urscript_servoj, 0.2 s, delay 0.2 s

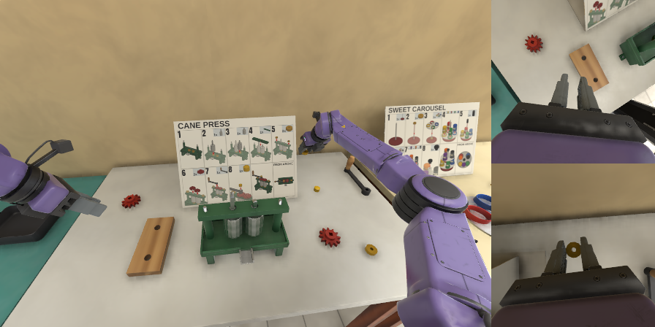R joints 95 54 88 55 67 72 -12, 710 -500 87, 54 -6 -84, -10 -99 0, 29. L joints 131 60 63 103 95 81 -37, 535 213 181, 27 -37 -89, -80 -60 1, 22. Torso joints 569. Base. Camera 133 -28 539, 75 -26 -60, -33 -95 0
servoj([1.6589, 0.9470, 1.5397, 0.9641, 1.1676, 1.2499, -0.2123]) # right
rq_move(176) # right
servoj([2.2898, 1.0413, 1.1082, 1.8060, 1.6562, 1.4211, -0.6515]) # left
rq_move(196) # left
set_torso([0.569])
set_base([0.000, 0.000, 0.0000])

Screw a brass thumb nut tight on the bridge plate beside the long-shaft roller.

servoj([1.8670, 1.2270, 1.5238, 1.3872, 1.1115, 1.4841, -0.2650]) # right
rq_move(203) # right
set_base([0.000, 0.000, -0.0001])
